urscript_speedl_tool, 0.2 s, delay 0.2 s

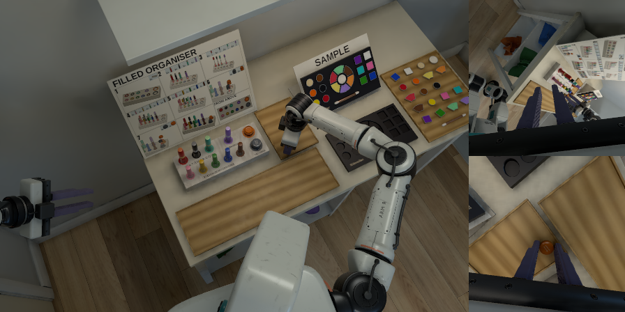R 172 1262 557, 0 100 0, -32 0 -95, 32. L -384 1023 307, 52 76 39, 8 -50 86, 23. Base. Camera 1284, -1 92 38, 100 1 0

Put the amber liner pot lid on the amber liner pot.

speedl(in_tool([-0.004, 0.001, -0.043, 0.00, 0.00, -0.13]), a=5) # right
rq_move(255) # right
speedl(in_tool([0.000, 0.000, 0.000, 0.00, 0.00, 0.00]), a=5) # left
rq_move(210) # left
set_base([0.000, 0.000, 0.00])
